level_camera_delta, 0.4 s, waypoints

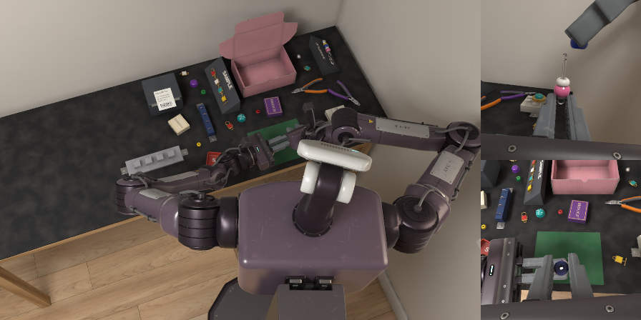R 187 1298 750, -29 75 60, 90 -1 44, 17. L 177 1379 759, 91 -4 42, 42 0 -91, 11. Base. Camera 1521, 2 90 45, 100 -2 0

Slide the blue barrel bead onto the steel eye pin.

R497505513500500500496 L500500500500500500489 B500500500
